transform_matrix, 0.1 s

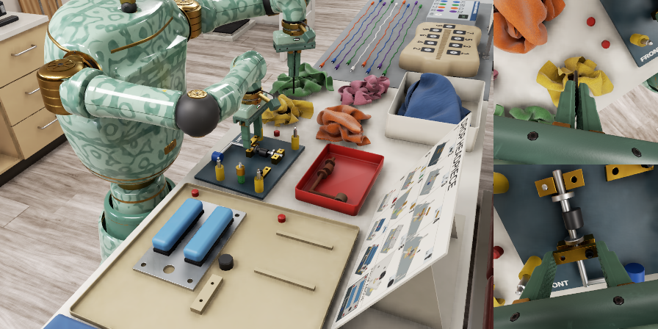R 381 82 59, 0 0 -100, -7 -100 0, 51. L 427 282 180, -1 0 -100, -82 -58 1, 4. Base. Camera 881 -894 737, -39 72 -57, 90 44 -6
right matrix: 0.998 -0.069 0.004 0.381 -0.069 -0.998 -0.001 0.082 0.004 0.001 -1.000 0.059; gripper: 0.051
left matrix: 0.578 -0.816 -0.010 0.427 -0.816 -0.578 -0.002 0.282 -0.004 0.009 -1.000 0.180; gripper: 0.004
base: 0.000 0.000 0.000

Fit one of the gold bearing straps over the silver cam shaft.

right matrix: 0.998 -0.060 0.008 0.381 -0.060 -0.998 0.006 0.082 0.007 -0.006 -1.000 0.054; gripper: 0.041
left matrix: 0.579 -0.816 -0.010 0.427 -0.816 -0.579 -0.002 0.282 -0.004 0.009 -1.000 0.180; gripper: 0.000
